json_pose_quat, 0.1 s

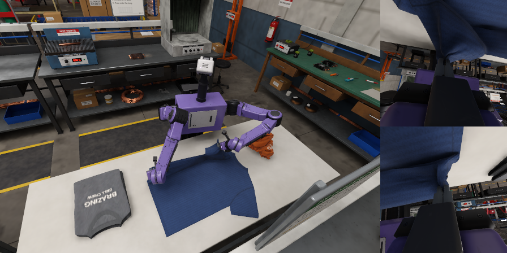R 345 -373 899, -68 -14 -72, 20 -98 0, 5. L 269 101 977, -67 -14 -73, 20 -98 0, 4. Base. Camera 1033 -362 1909, -71 22 -67, 23 97 7
{"right": {"position": [0.345, -0.373, 0.899], "rotation": [0.037, 0.923, 0.096, -0.370], "gripper": 0.005}, "left": {"position": [0.269, 0.101, 0.977], "rotation": [0.038, 0.924, 0.095, -0.367], "gripper": 0.004}, "base": [0.000, 0.000, 0.000]}

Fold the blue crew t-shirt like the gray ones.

{"right": {"position": [0.339, -0.375, 0.901], "rotation": [0.044, 0.893, 0.093, -0.438], "gripper": 0.007}, "left": {"position": [0.259, 0.099, 0.985], "rotation": [0.046, 0.892, 0.092, -0.439], "gripper": 0.001}}
